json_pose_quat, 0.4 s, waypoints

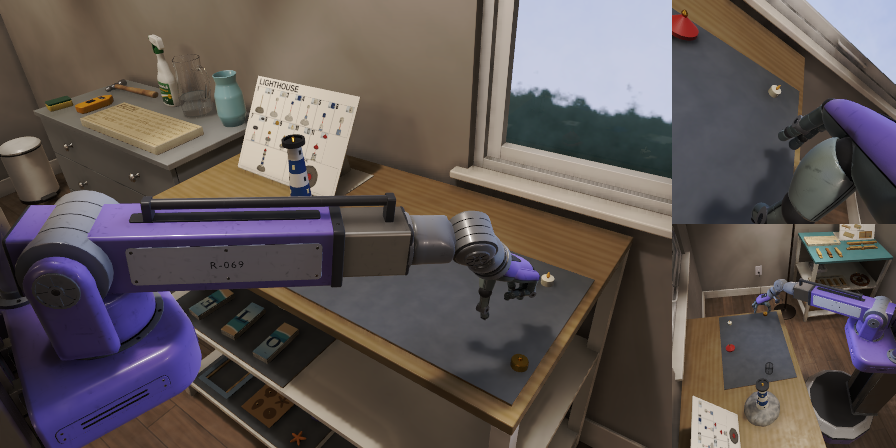R 645 -252 903, 0 0 -100, 100 0 0, 70, tips 15 5 122, 24 90 123, 6 90 123, -9 32 78, -18 32 70. Camera 23 -703 1565, 45 71 -54, 81 -58 -9
{"arm": {"position": [0.645, -0.252, 0.903], "rotation": [0.001, -0.706, -0.708, -0.003], "gripper": 0.070, "thumb": [0.015, 0.005, 0.122], "index": [0.024, 0.090, 0.123], "middle": [0.006, 0.090, 0.123], "ring": [-0.009, 0.032, 0.078], "little": [-0.018, 0.032, 0.070]}}

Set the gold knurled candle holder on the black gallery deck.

{"arm": {"position": [0.627, -0.344, 0.864], "rotation": [-0.001, -0.707, -0.708, 0.000], "thumb": [0.015, 0.004, 0.122], "middle": [0.006, 0.089, 0.123], "little": [-0.018, 0.033, 0.071]}}
